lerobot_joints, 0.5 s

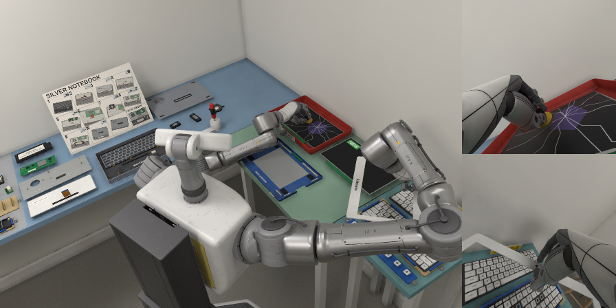R joints 78 82 -66 111 -122 105 -67, 579 -422 165, 16 -9 -98, 33 -93 14, 6, tips 17 35 123, 19 66 125, 7 49 68, -11 47 60. L joints 39 27 -31 82 1 -30 48, 854 158 52, 63 -24 -73, -73 12 -67, 4, tips 17 -40 134, 26 -58 136, 6 -61 134, -11 -47 60. Torso joints 649. Camera -398 -640 1177, 52 55 -66, 64 -76 -13
{"right_j1.pos": 78.5, "right_j2.pos": 82.2, "right_j3.pos": -65.8, "right_j4.pos": 111.5, "right_j5.pos": -121.6, "right_j6.pos": 105.4, "right_j7.pos": -67.4, "right_grip.pos": 6, "right_thumb_x.pos": 17.1, "right_thumb_y.pos": 35.0, "right_thumb_z.pos": 122.6, "right_index_x.pos": 18.9, "right_index_y.pos": 66.1, "right_index_z.pos": 124.7, "right_middle_x.pos": 6.8, "right_middle_y.pos": 48.6, "right_middle_z.pos": 68.2, "right_ring_x.pos": -11.2, "right_ring_y.pos": 46.5, "right_ring_z.pos": 60.2, "left_j1.pos": 39.3, "left_j2.pos": 27.1, "left_j3.pos": -31.4, "left_j4.pos": 82.2, "left_j5.pos": 0.5, "left_j6.pos": -29.6, "left_j7.pos": 48.3, "left_grip.pos": 4, "left_thumb_x.pos": 16.8, "left_thumb_y.pos": -39.6, "left_thumb_z.pos": 133.6, "left_index_x.pos": 26.1, "left_index_y.pos": -58.3, "left_index_z.pos": 135.5, "left_middle_x.pos": 6.5, "left_middle_y.pos": -60.8, "left_middle_z.pos": 134.5, "left_ring_x.pos": -11.2, "left_ring_y.pos": -46.5, "left_ring_z.pos": 60.0, "t1.pos": 648.8}

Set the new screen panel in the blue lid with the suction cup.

{"right_j1.pos": 78.5, "right_j2.pos": 82.2, "right_j3.pos": -65.8, "right_j4.pos": 111.5, "right_j5.pos": -121.6, "right_j6.pos": 105.4, "right_j7.pos": -67.4, "right_grip.pos": 0, "right_thumb_x.pos": 18.1, "right_thumb_y.pos": 45.0, "right_thumb_z.pos": 119.2, "right_index_x.pos": 19.6, "right_index_y.pos": 57.4, "right_index_z.pos": 121.0, "right_middle_x.pos": 6.8, "right_middle_y.pos": 47.9, "right_middle_z.pos": 68.3, "right_ring_x.pos": -11.1, "right_ring_y.pos": 46.6, "right_ring_z.pos": 60.1, "left_j1.pos": 39.6, "left_j2.pos": 27.3, "left_j3.pos": -31.5, "left_j4.pos": 82.9, "left_j5.pos": 0.9, "left_j6.pos": -30.4, "left_j7.pos": 48.3, "left_grip.pos": 0, "left_thumb_x.pos": 16.8, "left_thumb_y.pos": -59.6, "left_thumb_z.pos": 125.7, "left_index_x.pos": 22.7, "left_index_y.pos": -45.8, "left_index_z.pos": 130.6, "left_middle_x.pos": 6.2, "left_middle_y.pos": -50.1, "left_middle_z.pos": 129.6, "left_ring_x.pos": -11.1, "left_ring_y.pos": -46.0, "left_ring_z.pos": 60.2, "t1.pos": 648.9}
